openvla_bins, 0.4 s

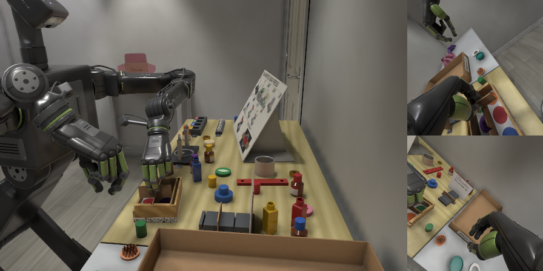R -187 96 599, 3 94 33, 100 -2 -3, 12, tips 15 33 125, 23 60 125, 6 60 126, -10 40 66, -21 39 60. L -134 137 852, 7 97 24, 3 -24 97, 0, tips 15 -41 124, 23 -54 125, 6 -54 125, -10 -43 56, -22 -42 51. Base. Camera 1306, -3 -94 -33

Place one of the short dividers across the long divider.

128 128 128 128 128 128 32 128 128 128 128 128 128 128 128 128 128 128 128 128 128 128 128 135 130 128 128 128 0 128 128 128 128 128 128 128 128 128 128 128 128 128 128 128 128 128 128
